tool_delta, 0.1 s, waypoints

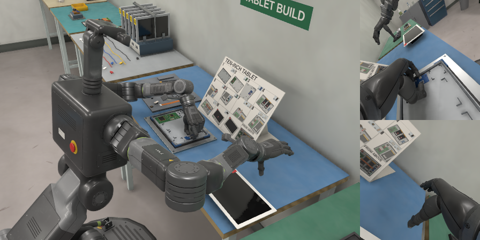R 332 773 923, 37 91 20, 72 -42 55, 96, tips 15 -12 123, 21 106 124, 4 106 125, -13 107 122, -28 104 102. L 52 861 1182, -1 99 -16, -45 13 88, 10, tips 17 -29 106, 18 -64 108, 6 -44 65, -10 -43 57, -22 -42 52. Base. Camera 878, 0 55 84, 100 -1 0

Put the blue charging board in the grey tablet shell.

R500500500t500500500 L500500501500499500496t500498498i501504498m500501500r500500500l501501501
